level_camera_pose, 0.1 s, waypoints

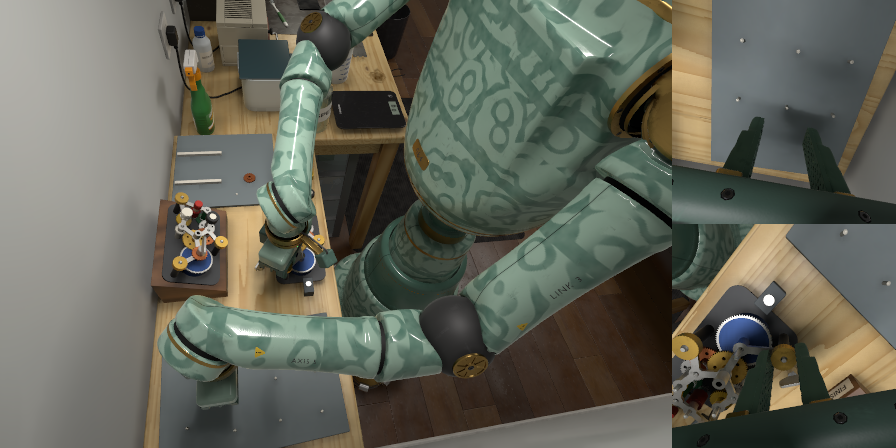R -20 657 322, 0 100 0, -41 -1 -91, 23. L -96 632 115, 0 100 0, 16 0 -99, 40. Base. Camera 731, 10 84 54, 99 -12 0
R495664330500600500459499409023 L476658279500600500516500401040 B500500500

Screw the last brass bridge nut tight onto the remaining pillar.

R495664330500600500464499407031 L476658279500600500515500401040
